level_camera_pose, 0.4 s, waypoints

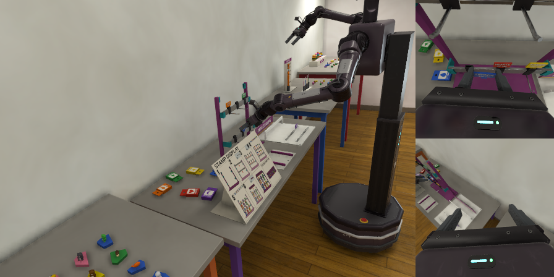R 598 219 2195, -74 66 -7, -13 -4 99, 110. L 147 600 1534, -66 61 43, 59 6 81, 48. Base. Camera 800, -4 39 92, 99 11 0
R650555799426566493487496599110 L537650634434561543559506581048 B500500500

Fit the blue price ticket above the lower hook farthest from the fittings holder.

L525651627435562544556501583047
